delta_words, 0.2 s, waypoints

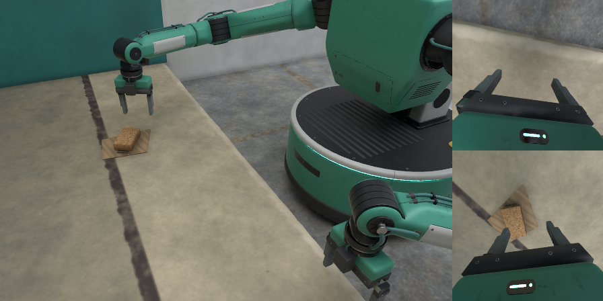R -302 564 1048, 0 100 0, 100 0 -9, 80. L 241 603 404, 0 100 0, 41 0 -91, 110. Camera 696, 0 57 82, 100 0 0

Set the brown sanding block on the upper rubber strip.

done
